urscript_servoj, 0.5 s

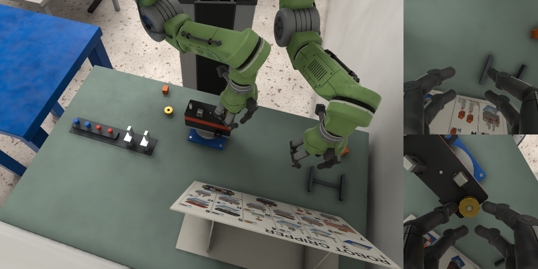R joints -45 -12 41 85 118 151 36, 346 66 930, 0 0 -100, -59 80 0, 33, tips 18 -25 147, 18 23 147, -18 13 144, -18 -11 144. L joints 10 -12 42 80 125 141 25, 455 264 910, 0 0 -100, 0 100 0, 42, tips 18 29 146, 18 -29 147, -18 -29 146, -18 29 146. Torso joints 800. Base. Camera 771 -7 1603, -48 -2 -88, -4 100 -1
servoj([-0.7829, -0.2020, 0.7085, 1.4787, 2.0525, 2.6285, 0.6291]) # right
rq_move(189) # right
set_thumb([0.018, -0.025, 0.147]) # right
set_index([0.018, 0.023, 0.147]) # right
set_middle([-0.018, 0.013, 0.144]) # right
set_ring([-0.018, -0.011, 0.144]) # right
servoj([0.1747, -0.2093, 0.7263, 1.3973, 2.1861, 2.4643, 0.4379]) # left
rq_move(170) # left
set_thumb([0.018, 0.029, 0.146]) # left
set_index([0.018, -0.029, 0.147]) # left
set_middle([-0.018, -0.029, 0.146]) # left
set_ring([-0.018, 0.029, 0.146]) # left
set_torso([0.800])
set_base([0.000, 0.000, 0.0000])

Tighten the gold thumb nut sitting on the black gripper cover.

servoj([-0.8316, -0.3374, 0.9138, 1.3586, 2.1504, 2.5074, -0.3867]) # right
rq_move(208) # right
set_thumb([0.018, -0.017, 0.146]) # right
set_index([0.018, 0.020, 0.147]) # right
set_middle([-0.018, 0.019, 0.147]) # right
set_ring([-0.018, -0.019, 0.147]) # right
set_index([0.018, -0.029, 0.146]) # left
set_base([0.000, 0.000, -0.0002])
